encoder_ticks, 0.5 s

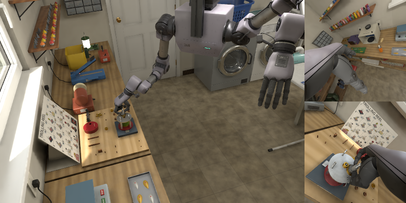R joints -17 13 114 -16 -70 49, 376 -391 131, 2 -2 -100, 76 -65 3, 10, tips 15 28 108, 22 63 110, 5 43 70, -11 41 62, -27 38 56. L joints -23 142 75 -27 43 166, 592 425 635, 0 0 -100, -100 0 0, 96, tips 15 12 123, 26 -105 124, 5 -106 125, -16 -106 122, -40 -102 103. Torso joints 754. Base. Camera 1357 447 1127, -69 -42 -59, -48 88 -7
1856,2192,3350,1866,1249,2604,10,15,28,108,22,63,110,5,43,70,-11,41,62,-27,38,56,1785,3667,2899,1745,2535,3941,96,15,12,123,26,-105,124,5,-106,125,-16,-106,122,-40,-102,103,754,0,0,2048

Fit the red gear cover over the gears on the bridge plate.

1869,2295,3431,1970,1167,2596,10,15,29,108,22,63,110,5,43,74,-12,40,65,-27,38,59,1785,3667,2900,1745,2534,3942,96,15,12,123,26,-105,124,5,-106,125,-16,-106,122,-40,-102,103,754,0,0,2048
